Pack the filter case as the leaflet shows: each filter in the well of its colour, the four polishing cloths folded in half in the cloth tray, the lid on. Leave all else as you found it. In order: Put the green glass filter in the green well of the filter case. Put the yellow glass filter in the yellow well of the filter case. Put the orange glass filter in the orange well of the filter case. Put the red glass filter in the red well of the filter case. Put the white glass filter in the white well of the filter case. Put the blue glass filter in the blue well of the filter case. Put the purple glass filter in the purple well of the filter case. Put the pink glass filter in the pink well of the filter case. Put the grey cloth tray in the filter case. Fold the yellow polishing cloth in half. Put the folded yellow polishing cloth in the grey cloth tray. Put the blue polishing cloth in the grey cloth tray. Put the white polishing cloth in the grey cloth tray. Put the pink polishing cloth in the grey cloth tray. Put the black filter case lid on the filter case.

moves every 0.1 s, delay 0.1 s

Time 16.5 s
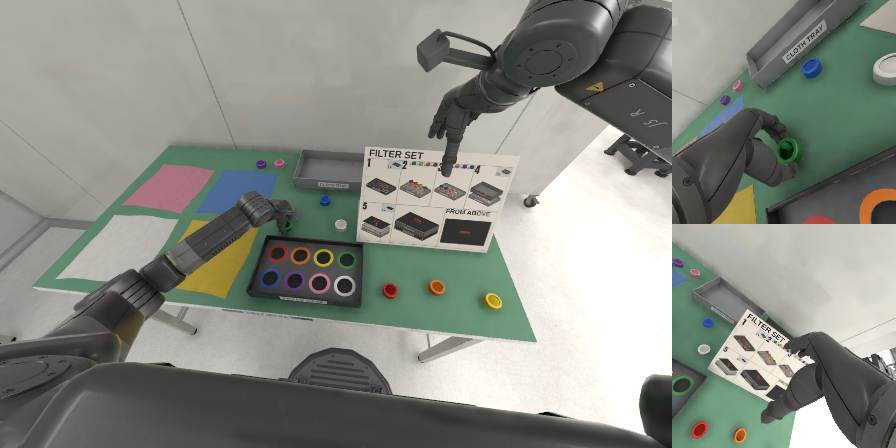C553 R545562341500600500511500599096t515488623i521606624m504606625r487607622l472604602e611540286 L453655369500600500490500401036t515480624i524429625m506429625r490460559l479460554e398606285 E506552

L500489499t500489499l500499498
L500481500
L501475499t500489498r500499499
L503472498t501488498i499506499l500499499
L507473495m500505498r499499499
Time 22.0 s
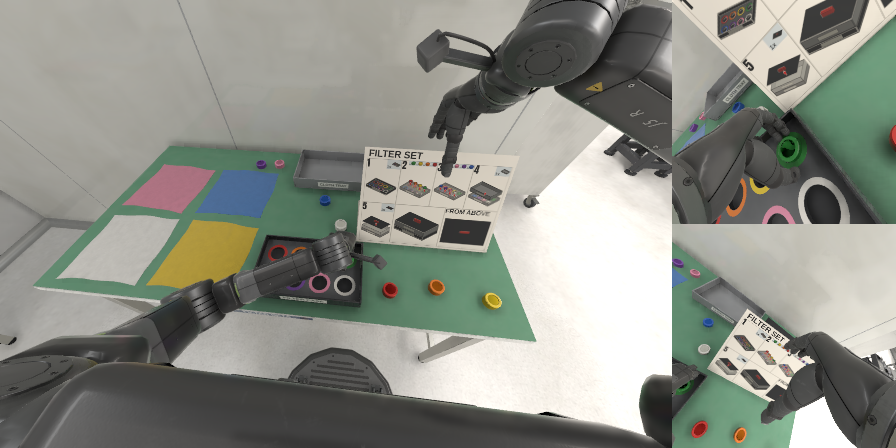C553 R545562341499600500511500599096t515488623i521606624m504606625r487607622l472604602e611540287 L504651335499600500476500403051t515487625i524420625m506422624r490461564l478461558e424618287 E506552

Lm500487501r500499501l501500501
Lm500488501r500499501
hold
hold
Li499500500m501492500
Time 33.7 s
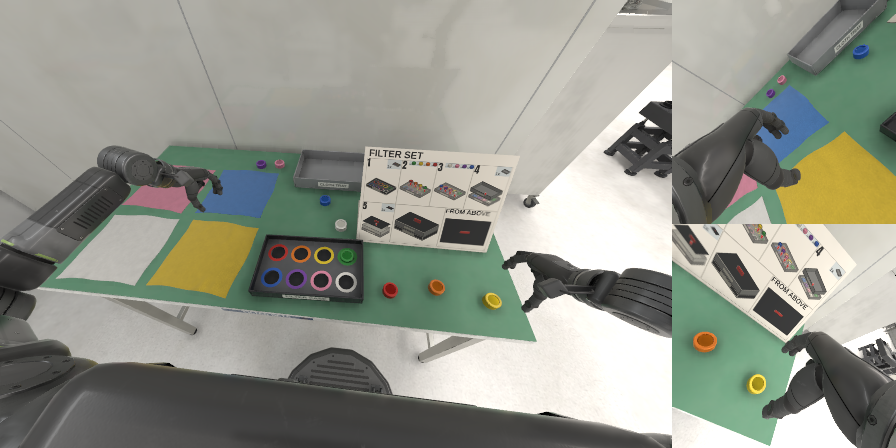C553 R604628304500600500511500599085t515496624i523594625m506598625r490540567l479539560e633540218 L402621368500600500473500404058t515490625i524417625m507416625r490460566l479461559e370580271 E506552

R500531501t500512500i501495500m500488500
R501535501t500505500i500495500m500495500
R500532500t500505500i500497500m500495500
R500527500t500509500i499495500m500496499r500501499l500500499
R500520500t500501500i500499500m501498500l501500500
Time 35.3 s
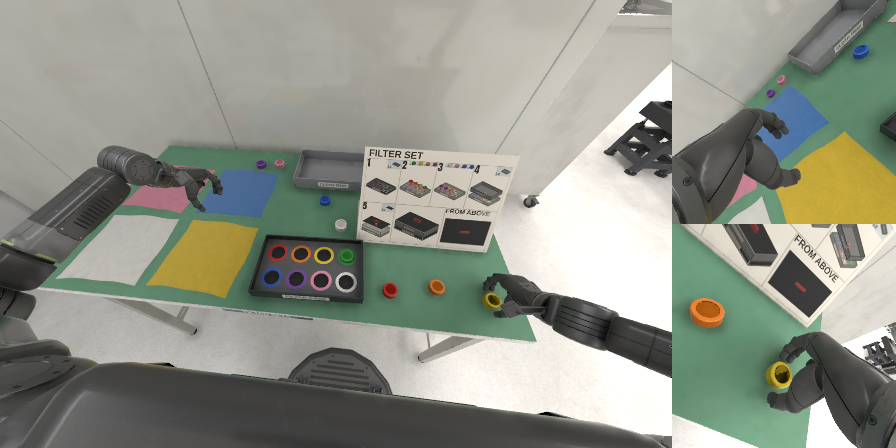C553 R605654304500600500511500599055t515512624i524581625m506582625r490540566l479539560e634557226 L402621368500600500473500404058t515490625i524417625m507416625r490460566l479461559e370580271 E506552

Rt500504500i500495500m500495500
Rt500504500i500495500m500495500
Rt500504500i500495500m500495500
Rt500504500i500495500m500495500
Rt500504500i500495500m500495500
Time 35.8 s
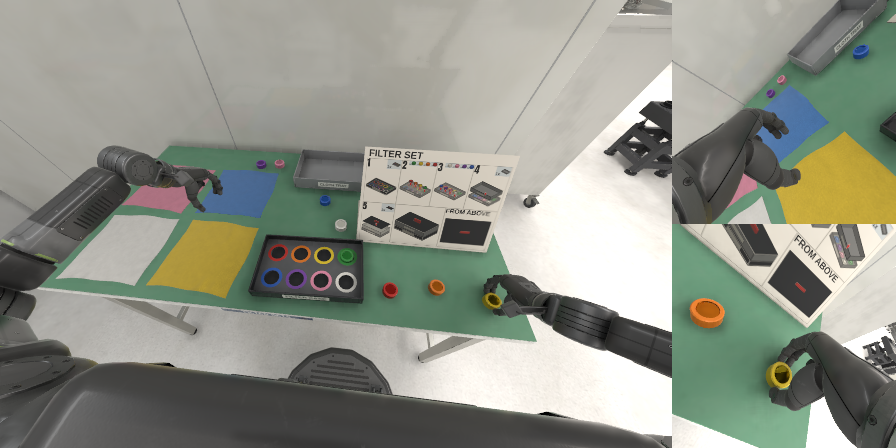C553 R605654304500600500511500599040t515519624i524573625m506574625r490540566l479539560e634557226 L402621368500600500473500404058t515490625i524417625m507416625r490460566l479461559e370580271 E506552

Rt500499500i500498500m500495500
Rt500505499m500499499
R500500500t501512498i500496499m500497499r500500497l500500498
Rt501517497i499494498m500496498l500500497
Rt501514497i499493498m500494498r500500497
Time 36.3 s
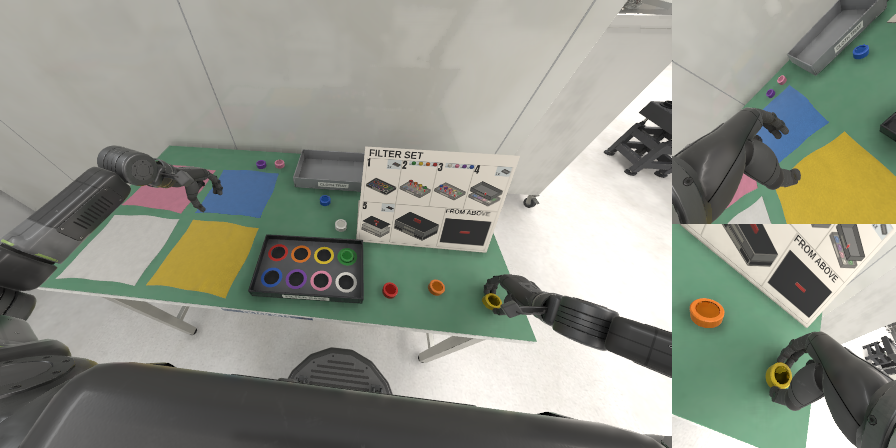C553 R605654304500600500511500599037t515520624i524571625m506572625r490540564l479539558e634557226 L402621368500600500473500404058t515490625i524417625m507416625r490460566l479461559e370580271 E506552

Rt501514497i499492498m500492498r500500497l501500497
Rr500500497
Rr500500497l500501498
Ri499492499m500493498r500500497l500500498
hold
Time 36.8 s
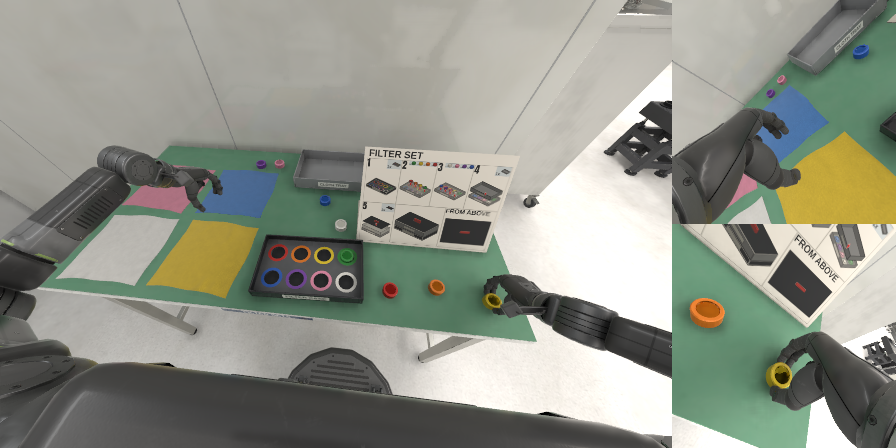C553 R605654304500600500511500599036t515521624i524571625m506571625r490540560l479539555e634557226 L402621368500600500473500404058t515490625i524417625m507416625r490460566l479461559e370580271 E506552

R500497500r500501498l500501498
R500493500
R500485500
R500477500r499501499l500501499
R497471501500499500500
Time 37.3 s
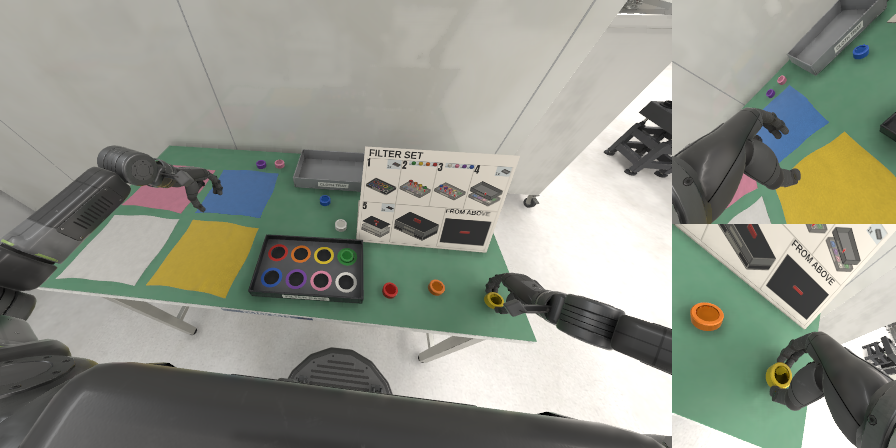C553 R605650303500600500511500599036t515521624i524571625m506571625r491541558l479541552e634555225 L402621368500600500473500404058t515490625i524417625m507416625r490460566l479461559e370580271 E506552

R492469503
R482475506500496500500r500501499
R469485510500493500500
R459494513500491500500
R455499514500490500500
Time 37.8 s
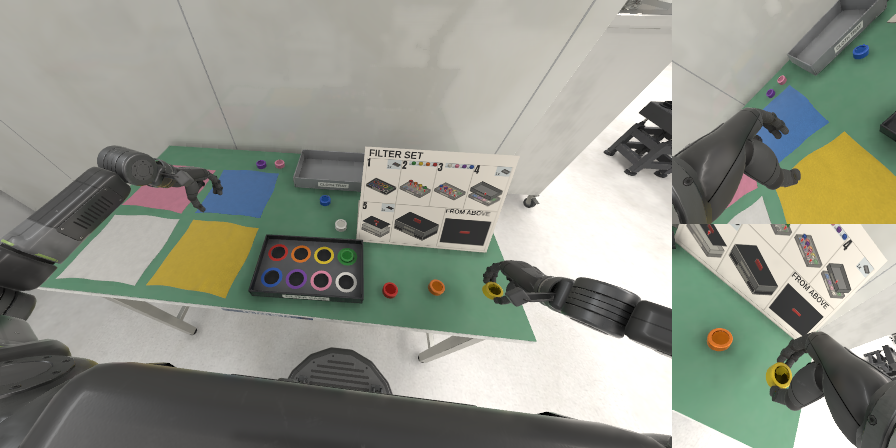C553 R598639306500600500506500600036t515521624i524571625m506571625r490542556l478541551e635552224 L402621368500600500473500404058t515490625i524417625m507416625r490460566l479461559e370580271 E506552

R454500514500490500500
R454500514500490500500
R454499514500490500500
R455499514500490500500
R454500513500490500500
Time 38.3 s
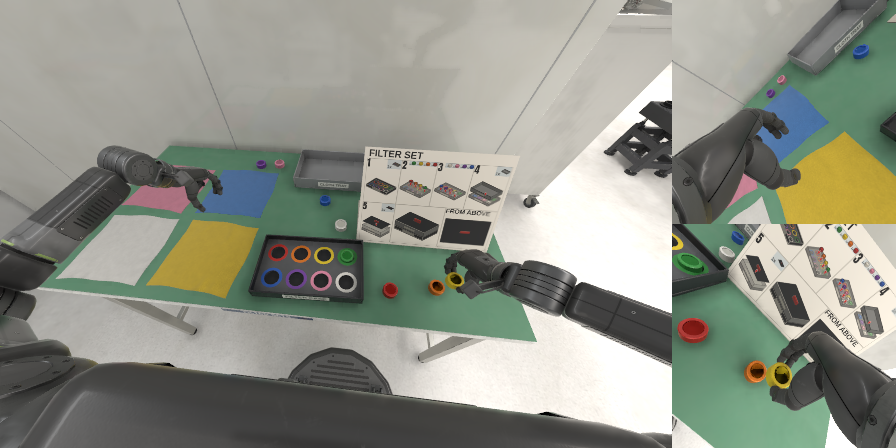C553 R573639313500600500487500599036t515521624i524571625m506571625r490542556l478541551e633569235 L402622368500600500473500404058t515490625i524417625m507416625r490460566l479461559e370580271 E506552

R454500513500490500500
R454500513500490500500e482530535
R455499514500491501500e480526536
R455499514500491501500
R455499513500490500500
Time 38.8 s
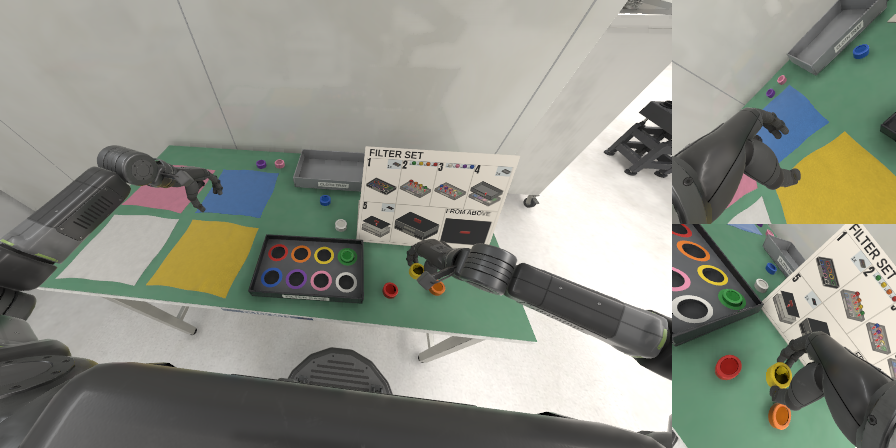C553 R550639320500600500470500596036t515521624i524571625m506571625r490542556l478541551e625585251 L402621367500600500473500404058t515490625i524417625m507416625r490460566l479461559e371580271 E506552

R455499513501490500500
R455499513501490500500
R455500513500490500500
R455499513500491500500
R456499513500491501500e468508532
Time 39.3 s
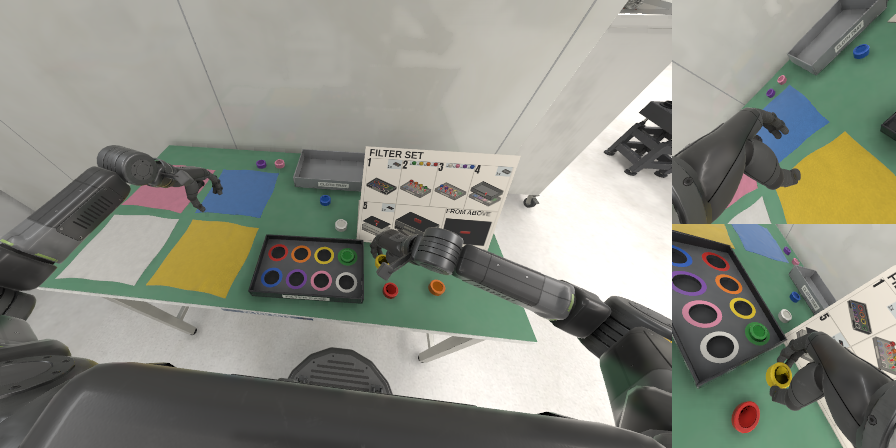C553 R527640327501600500454501589036t515521624i524571625m506571625r490542556l478541551e611596268 L402621367500600500473500404058t515490625i524417625m507416625r490460566l479461559e371580271 E506552

R455499513500490501500
R455499513500490500500
R455499512500490500500
R456499512501491501500
R457499512501491501500
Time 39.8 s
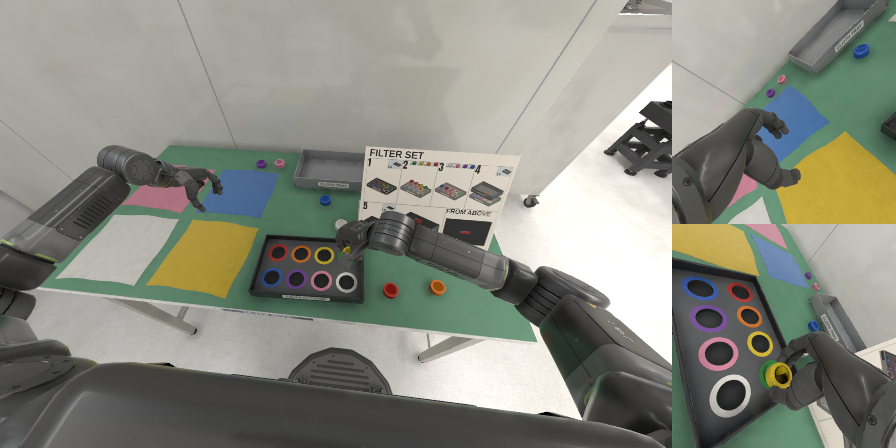C553 R504640333501600499440501580036t515521624i524571625m506571625r490542556l478541551e594599283 L403622367500600500473500404058t515490625i524417625m507416625r490460566l479461559e371580271 E506552

R461500511501491500500
R467504509500492500500
R477510506500495501500
R488516503500498501500
R497518500
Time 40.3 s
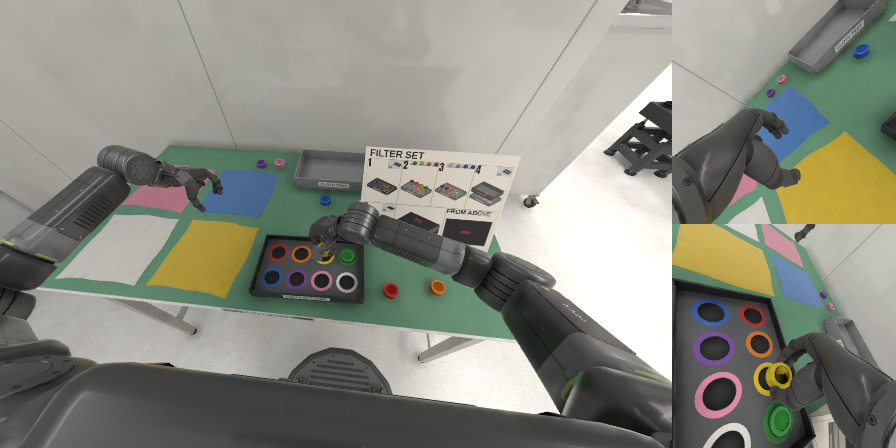C553 R488643338500600499431501572036t515521624i524571625m506571625r490542556l478541551e579600291 L403622367501600500473500404058t515490625i524417625m507416625r490460566l479461559e371580271 E506552

R500515499e498503498
R501509499e499501499
hold
hold
hold
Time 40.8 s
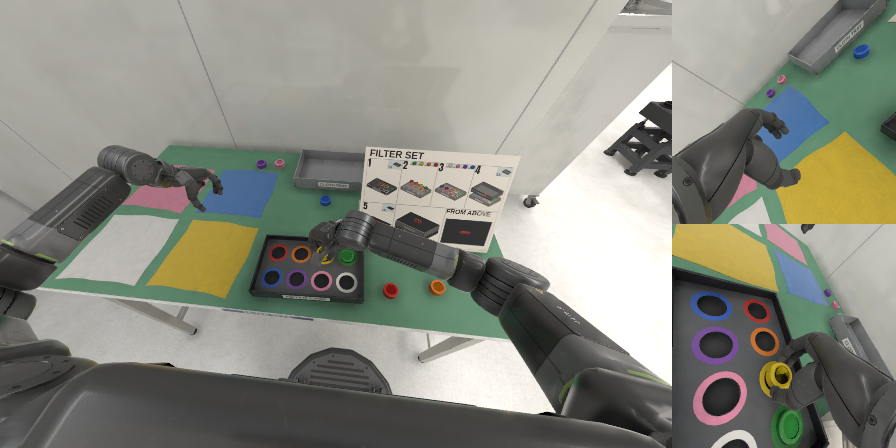C553 R487649338500600500430500572036t515521624i524571625m506571625r490542556l478541551e577602290 L403622367501600500473500404058t515490625i524417625m507416625r490460566l479461559e371580271 E506552

R501499499
hold
hold
R501499498
R502498498
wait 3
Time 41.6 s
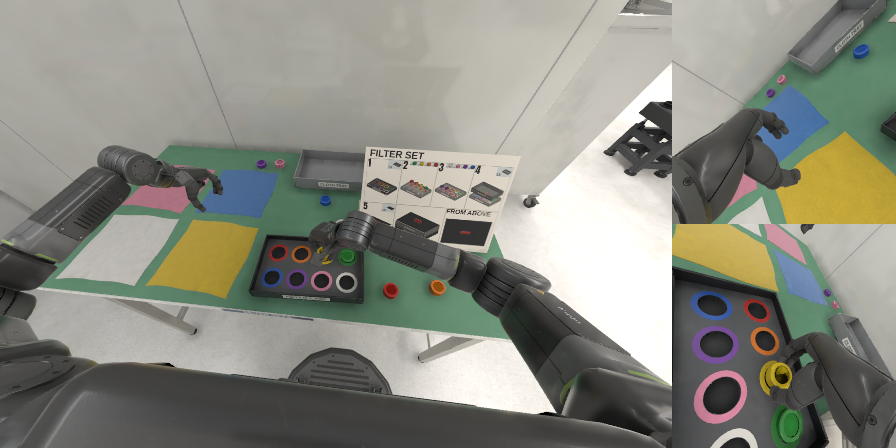C553 R488648338500600500431500572036t515521624i524571625m506571625r490542556l478541551e578602290 L403622367501600500473500404058t515490625i524417625m507416625r490460566l479461559e371580271 E506552

R501501500
R502503501
R502505501
R502505500
hold
hold
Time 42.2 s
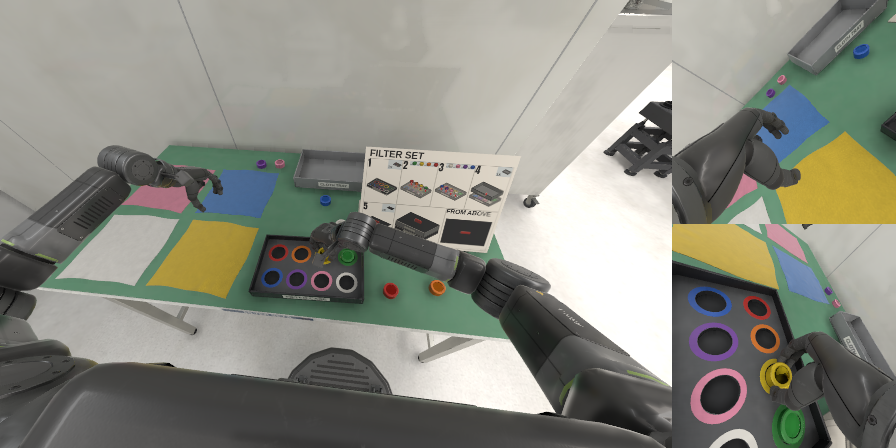C553 R488651339500600499431500572036t515521624i524571625m506571625r490542556l478541551e578603290 L403622367501600500473500404058t515490625i524417625m507416625r490460566l479461559e371580271 E506552

hold
Rt501511498i499494498m500494498
R501499499t500504500i500498500m500498500
Rt500499500i500501500m500501500
Rt500499500i500501500m500502500
Rt500499500i500502500m500502500
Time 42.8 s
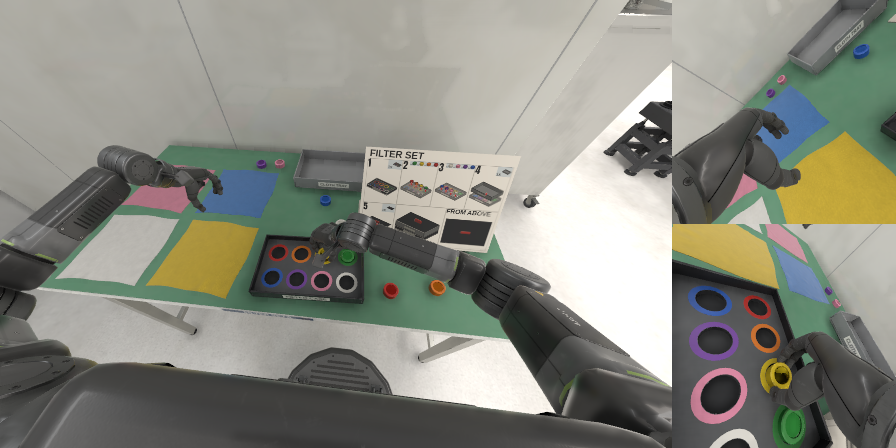C553 R488651339500600500431500572038t515519624i524572626m506572626r490542556l478541551e578603290 L403622367501600500473500404058t515490625i524417625m507416625r490460566l479461559e371580271 E506552

Rt500498500i500503500m500502500
Rt500497500i500504500m500503500
Rt500498500i500504500m500503500r500499502l500499502
Rr500497503l500499504
Rr500499506l500499503
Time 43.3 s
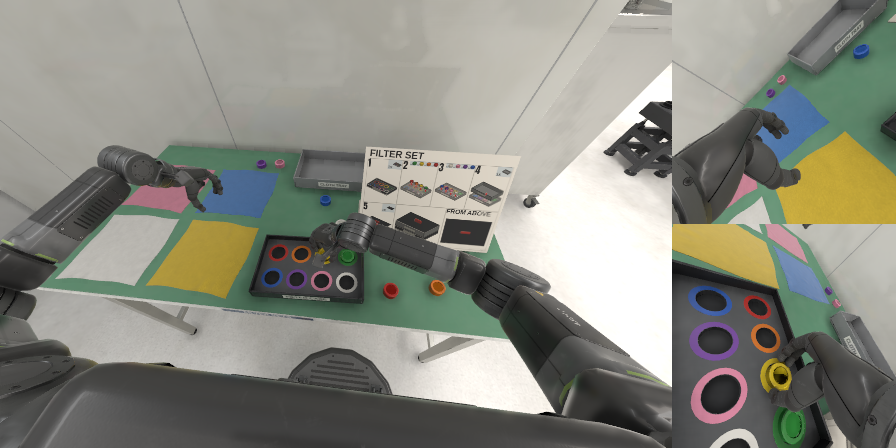C553 R488651339500600500431500572045t515516624i524576625m506576625r490542557l478541552e578603290 L403622367501600500473500404058t515490625i524417625m507416625r490460566l479461559e371580271 E506552

Rr500499504l501499505
hold
Rr500500502l501499503
Rr500500502l500500502
Rr500500502
Rr500500502l500500501
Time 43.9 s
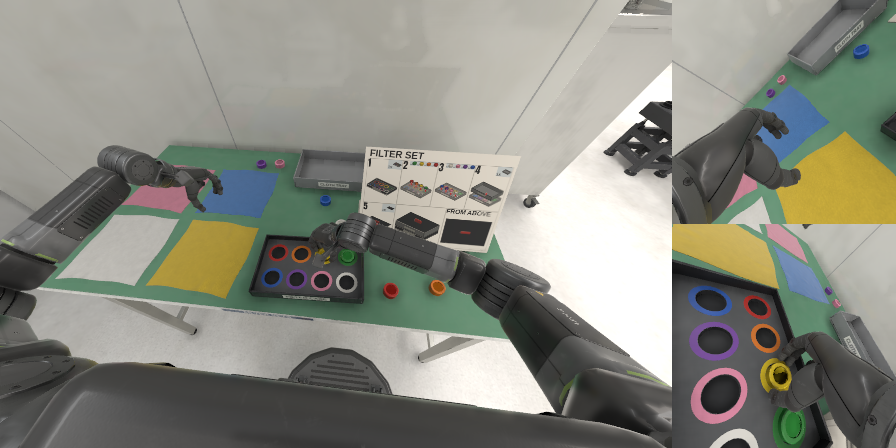C553 R488651339500600500431500572046t515516624i524577625m506577625r490540563l479539558e578603290 L403622367501600500473500404058t515490625i524417625m507416625r490460566l479461559e371580271 E506552

R501496499
R501492499
R501486499
R500480499
R505475498t500495500i500505500m500506500
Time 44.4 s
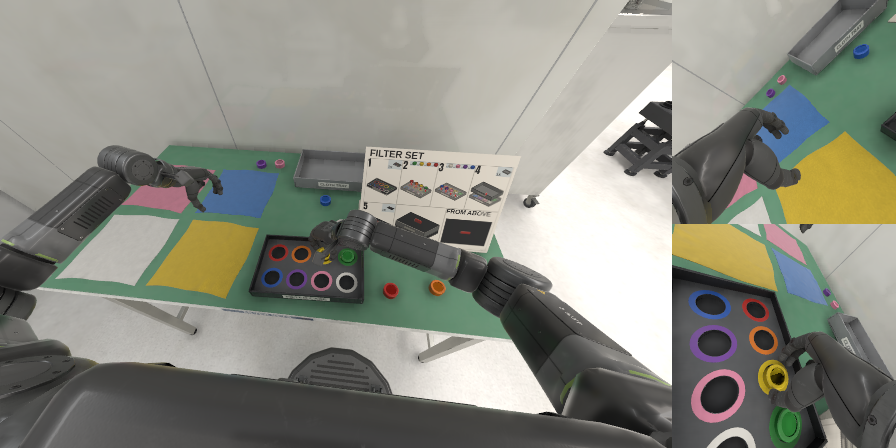C553 R488647339500600500431500572046t515516624i524577625m506577625r490540565l479539560e578602290 L403622367501600500473500404058t515490625i524417625m507416625r490460566l479461559e371580271 E506552

R514473495500502500500t500494500i500506500
R526478491500504500500m500505500
R538489487500506500500t500498500
R545497485500508499500
R548499485500508500500e538496477
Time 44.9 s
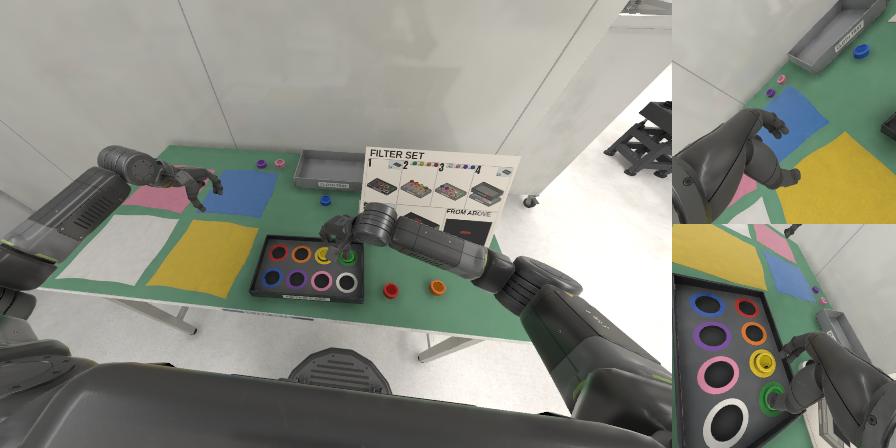C553 R499638335500600500435500576058t515510624i524583625m506583625r490540565l479539560e587599289 L403622367501600500473500404058t515490625i524417625m507416625r490460566l479461559e371580271 E506552

R547499485500508500500e538493475
R547500485500508500500e537492473
R547500484500508500500
R548500484500508500500
R548499485500508500500
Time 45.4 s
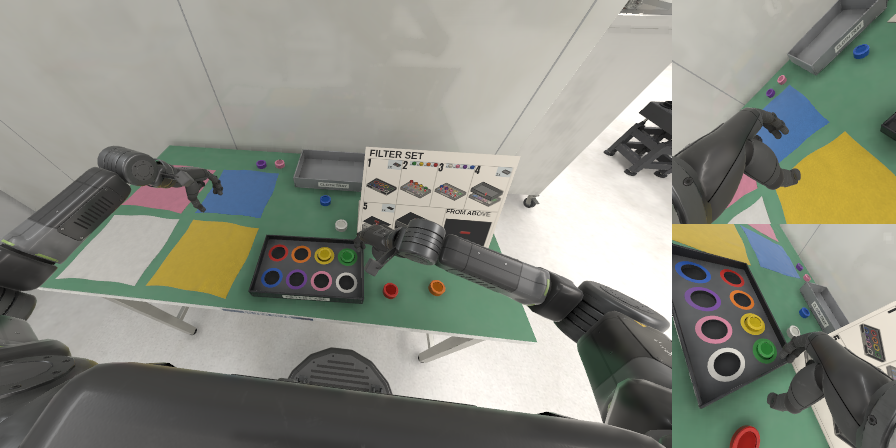C553 R522638328500600501447499584058t515510624i524583625m506583625r490540565l479539560e606596275 L403622367501600500473500404058t515490625i524417625m507416625r490460566l479461559e371580271 E506552

R547499485500508500500
R547499485499508500500
R547499485499508500500
R547500485500508499500
R547500485500508499500
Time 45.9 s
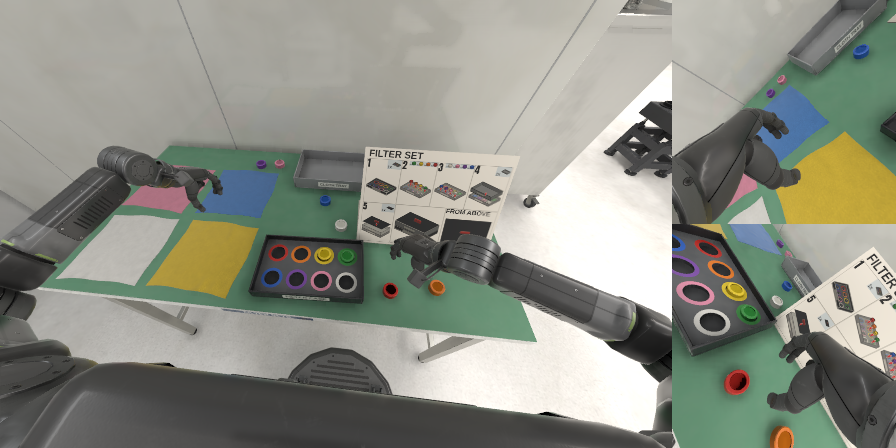C553 R546638321500600500459500591058t515510624i524583625m506583625r490540565l479539560e621588258 L402622367501600500473500404058t515490625i524417625m507416625r490460566l479461559e371580271 E506552

R547500485500508500500
R548500485500508500500
R540507487500507500500
R526518492500504500500
R513524497500502500500
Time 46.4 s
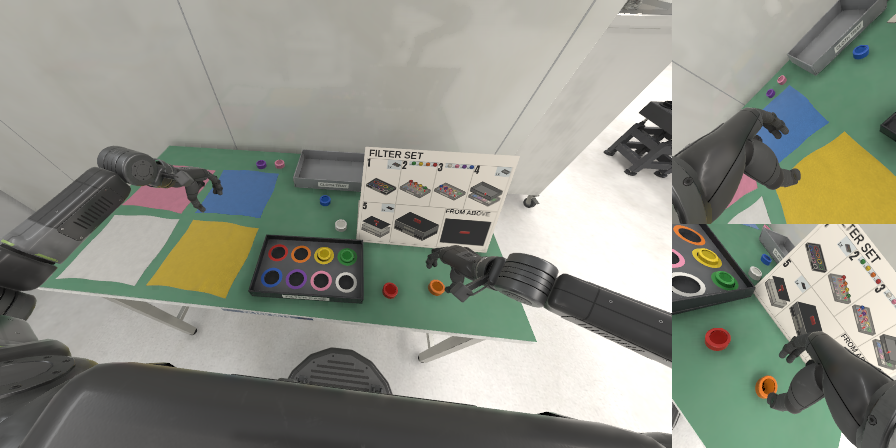C553 R567640314500600501471500596058t515510624i524583625m506583625r490540565l479539560e631574240 L402622368501600500473500404058t515490625i524417625m507416625r490460566l479461559e370580271 E506552

R505523499
R501519500
R500517500e498506504
R500515500
R500513500
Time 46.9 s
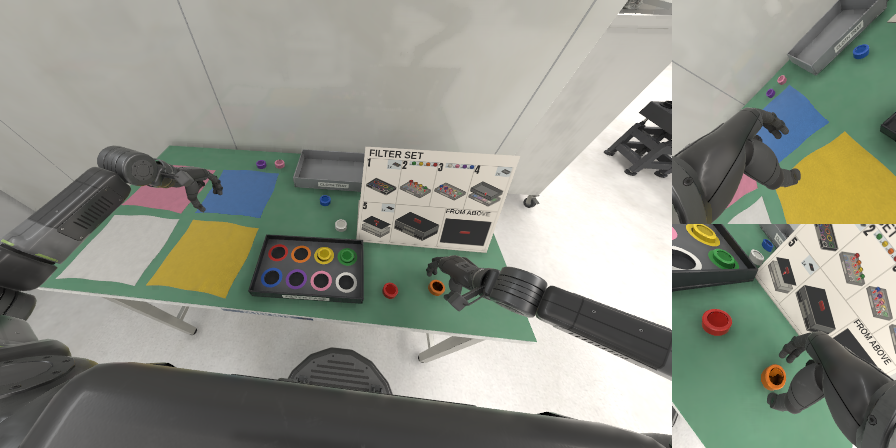C553 R569651313500600500472500596058t515510624i524583625m506583625r490540565l479539560e631576239 L402622367501600500473500404058t515490625i524417625m507416625r490460566l479461559e371580271 E506552

R500509499
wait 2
R500500500
hold
Rt500503500i499497500m500497500
Rt500505500i499495500m500495500
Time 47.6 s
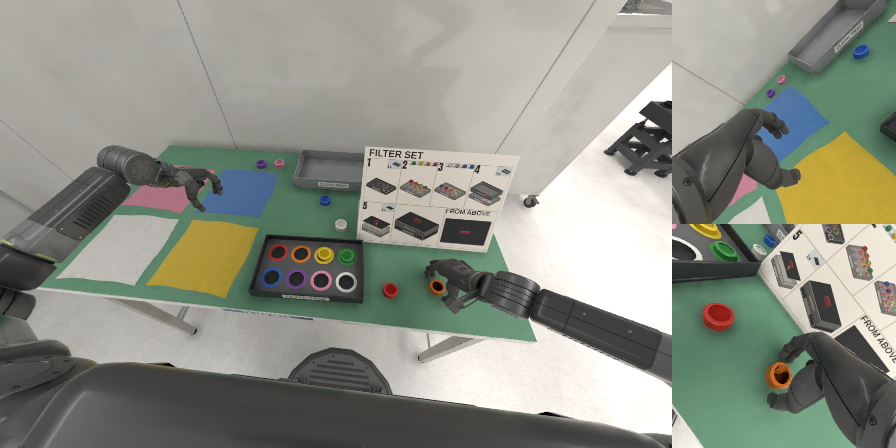C553 R569654314500600501472500596058t515510624i524583625m506583625r490540565l479539560e630578239 L402621367501600500473500404058t515490625i524417625m507416625r490460566l479461559e371580271 E506552

Rt500505500i500495500m500495500
Rt500504500i500495500m500495500
Rt500504500i500495500m500495500
Rt500504500i500495500m500495500
Rt500504500i500495500m500495500
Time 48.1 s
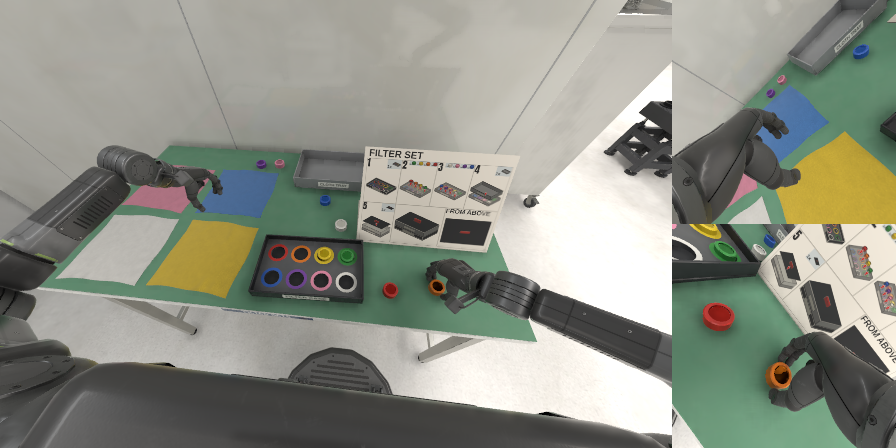C553 R569654314500600501472500596044t515516624i524576626m506576626r490540565l479539560e630578239 L402621367501600500473500404058t515490625i524417625m507416625r490460566l479461559e370580271 E506552

Rt500504500i500495500m500495500
Rt500499500i500494500m500494500
Rt500504499i500498499m500498499
Rt501511498i500497499m500497498r500501498l500500498
Rt501518497i499496499m500496498r500500497l501500497
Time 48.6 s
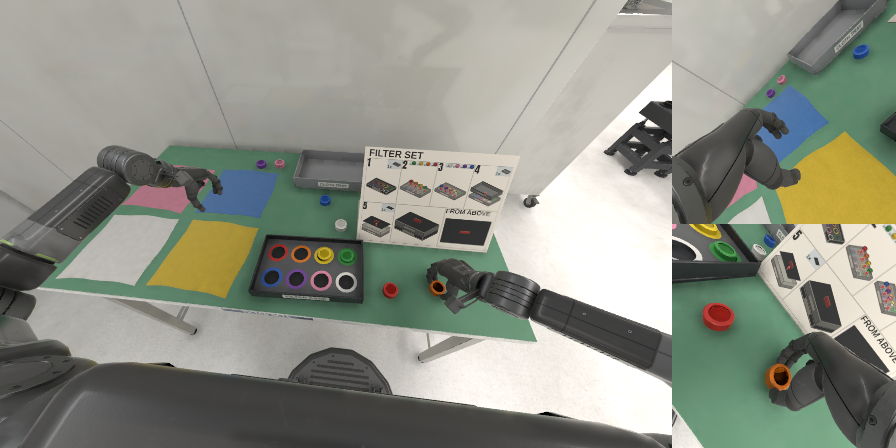C553 R569654314501600501472500596038t515518624i524570625m506570625r490540565l479539560e630578239 L402621367501600500473500404058t515490625i524417625m507416625r490460566l479461559e371580271 E506552

Rt501516497i499494499r500500497
Ri499492498m500492498r500500497l501501497
Rr500500497
Rr500500497l500500498
Rr500500497l500500498
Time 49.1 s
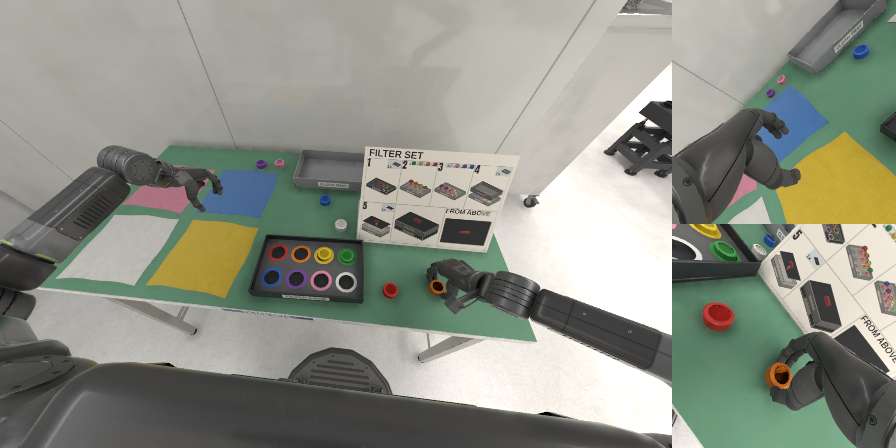C553 R569654313501600501472500596036t515520624i524571625m507571625r490540560l479540555e630578239 L402621367501600500473500404058t515490625i524417625m507416625r490460566l479461559e370580271 E506552

hold
Rr500501498l500501498
hold
R500499501
Rt502515497r499501499l500501499
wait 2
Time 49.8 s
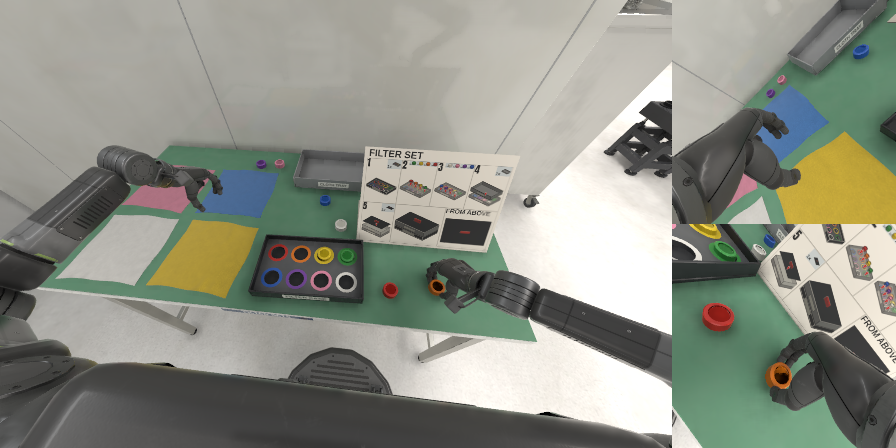C553 R569654314500600500472500596036t515520624i524571625m507571625r490541557l478541552e630578239 L402621367501600500473500404058t515490625i524417625m507416625r490460566l479461559e370580271 E506552

R500495500r500501499
R500489500
R500480500
R500474500
R495470501
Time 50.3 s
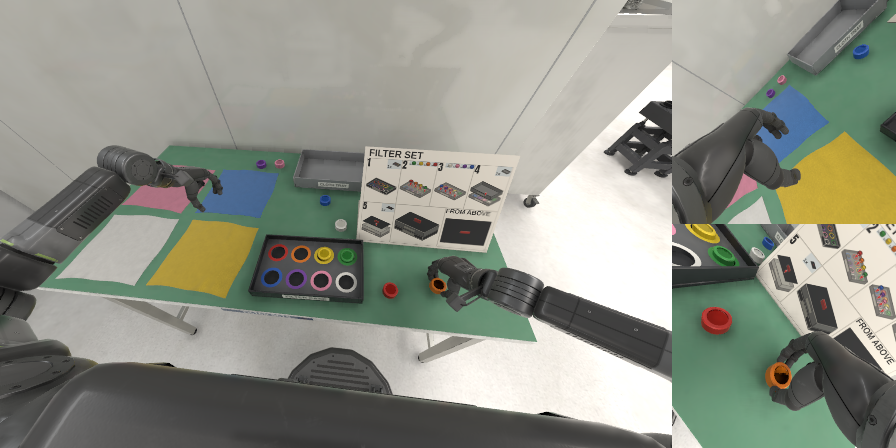C553 R569650314501600501472500596036t515520624i524571625m507571625r490542556l478542551e631576239 L402621367500600500473500404058t515490625i524417625m507416625r490460566l479461559e370580271 E506552

R488471503500499500500
R475480506500496500500
R464490510499494500500
R456497512499494500500
R455499513500494500500
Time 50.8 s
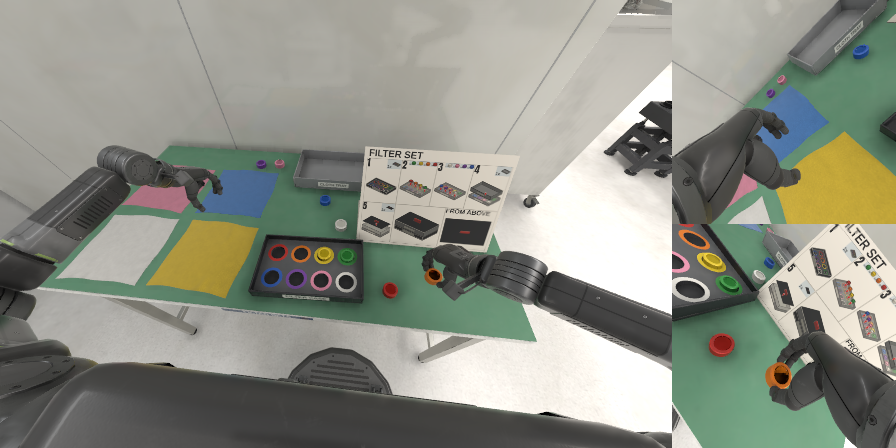C553 R560639316501600500468500595036t515520624i524571625m507571625r490542556l478542551e629578245 L402621368500600500473500404058t515490625i524417625m507416625r490460566l479461559e370580271 E506552

R455499512500494501500
R454499512500493501500e474524536
R455499512500494500500e472521536
R455499512501494500500e470519535
R455500512501494500500
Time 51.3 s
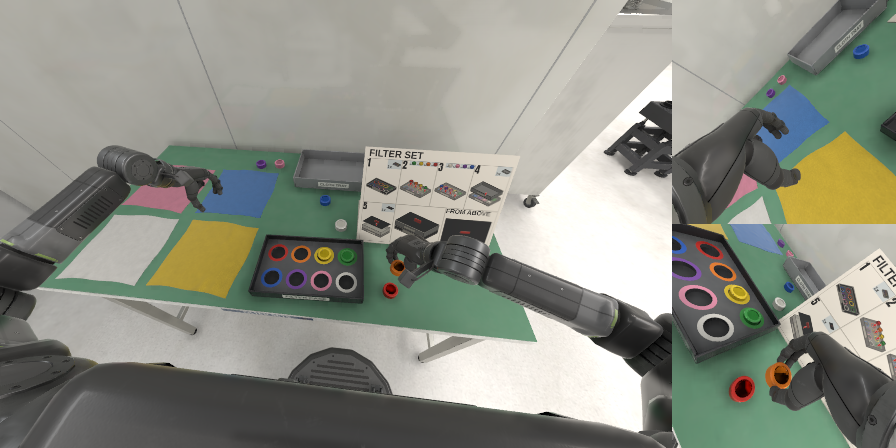C553 R537639322500600500458500591036t515520624i524571625m507571625r490542556l478542551e617592262 L402622367500600500473500404058t515490625i524417625m507416625r490460566l479461559e371580271 E506552

R455499511500493500500
R455499511500493500500
R456499512500494501500
R456499511500494501500
R455498511501494500500
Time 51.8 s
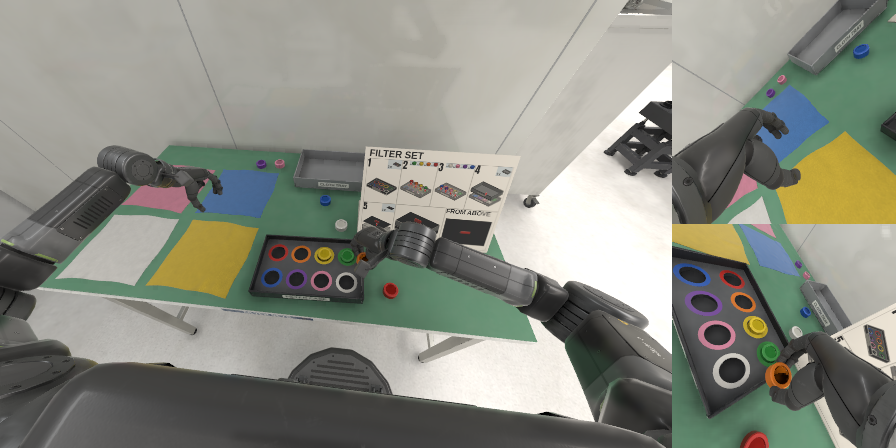C553 R514639328500600500448500585036t515520624i524571625m507571625r490542556l478542551e600600278 L403622367501600500473500404058t515490625i524417625m507416625r490460566l479461559e371580271 E506552

R455499511501494500500e462502525
R455499512500494500500
R456499512500493501500
R455498511500493501500
R456499511501494501500
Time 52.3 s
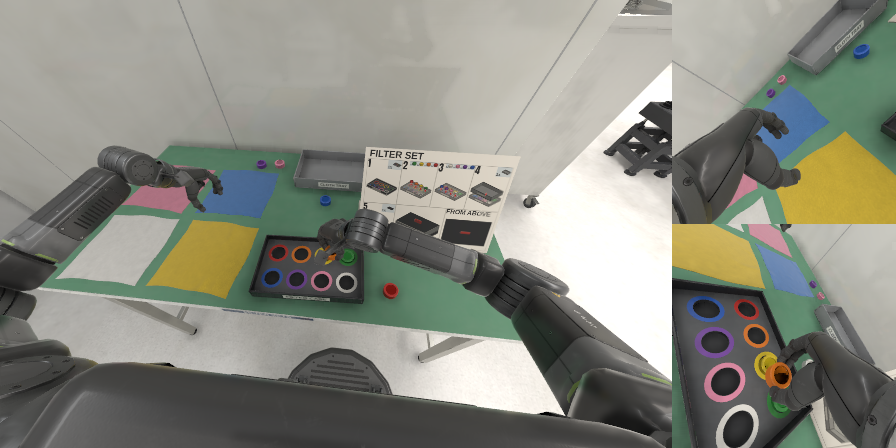C553 R492640335500600499439501579036t515520624i524571625m507571625r490542556l478542551e581601290 L403622367501600500473500404058t515490625i524417625m507416625r490460566l479461559e371580271 E506552

R458499511501494500500
R464502509501495500500
R472506506500496501500
R484513504500498501500
R493517501
